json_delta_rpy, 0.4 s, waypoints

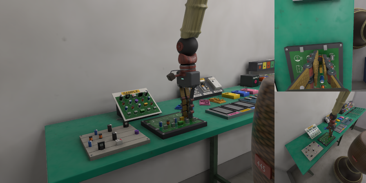R 289 -384 844, 0 0 -100, -47 88 0, 9. Base. Camera 439 401 1111, 8 -98 -20, -100 -6 -7

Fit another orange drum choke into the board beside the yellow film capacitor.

{"arm": {"position": {"x": -0.1, "y": 0.8, "z": -4.2}, "rotation": {"roll": 0.0, "pitch": -0.1, "yaw": 0.0}, "grip": 0.06}, "base": {"forward": 0.0, "left": -0.2, "turn_left": 0.0}}
